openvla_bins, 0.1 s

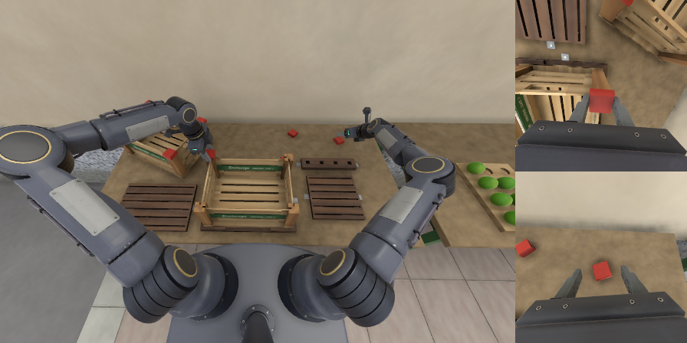R 460 -196 937, -11 -12 99, 99 -13 9, 72. L -197 -72 727, 13 48 87, 2 -88 48, 42. Base. Camera 746, 0 -56 -83

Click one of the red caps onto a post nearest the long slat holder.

128 128 128 128 128 128 167 128 129 129 123 132 126 71 128 128 128
